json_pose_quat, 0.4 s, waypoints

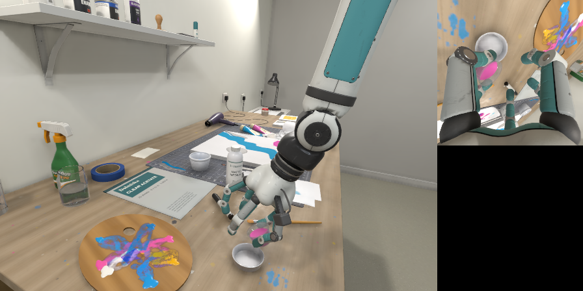R 507 37 85, 44 5 -90, 79 -50 36, 78, tips 0 -51 147, 42 -13 146, 26 36 147, -26 37 146, -46 -12 147. Camera 374 448 407, 42 -85 -33, -89 -45 4
{"arm": {"position": [0.507, 0.037, 0.085], "rotation": [0.094, 0.839, 0.494, 0.208], "gripper": 0.078, "thumb": [0.000, -0.051, 0.147], "index": [0.042, -0.013, 0.146], "middle": [0.026, 0.036, 0.147], "ring": [-0.026, 0.037, 0.146], "little": [-0.046, -0.012, 0.147]}}

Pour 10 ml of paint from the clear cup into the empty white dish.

{"arm": {"position": [0.502, 0.058, 0.074], "rotation": [0.069, 0.845, 0.505, 0.161], "gripper": 0.074, "thumb": [0.000, -0.047, 0.147], "index": [0.041, -0.013, 0.146], "middle": [0.026, 0.036, 0.146], "ring": [-0.025, 0.036, 0.146], "little": [-0.041, -0.014, 0.146]}}
